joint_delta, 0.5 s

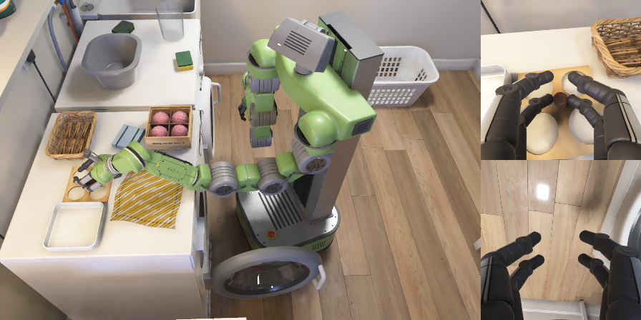R joints 104 -12 7 116 125 141 31, 10 -482 429, -1 -3 -100, 99 -17 0, 50, tips 18 -33 146, 18 33 147, -18 33 147, -18 -33 146. L joints -11 50 36 46 44 -95 105, 799 -6 894, 72 -40 -57, -49 -87 0, 18, tips 18 17 147, 18 -18 147, -18 -18 147, -18 18 147. Torso joints 352. Base. Camera 584 843 1914, -22 -57 -79, -93 36 0

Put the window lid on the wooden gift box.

R500500500500500500500501t500500500i500500500m500500500r500499501 L500500500500500500500483t500490500i500509500m500501500r500498500
